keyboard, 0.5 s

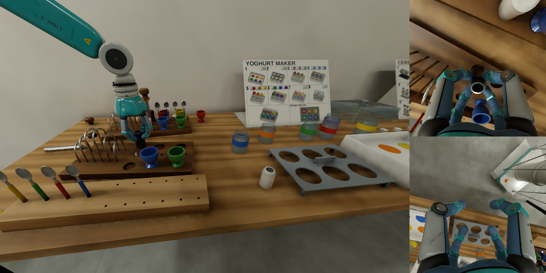R 400 93 73, 0 100 1, -92 -1 39, 59, tips 0 -36 123, 36 0 123, 0 36 123, -36 0 123. L -210 221 389, 0 100 0, 24 0 97, 24, tips 0 19 121, 19 0 121, 0 -18 120, -18 0 121. Base. Head 24 30. Camera 285, 0 50 87, 100 0 0

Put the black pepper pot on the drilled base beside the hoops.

L> f7 x15
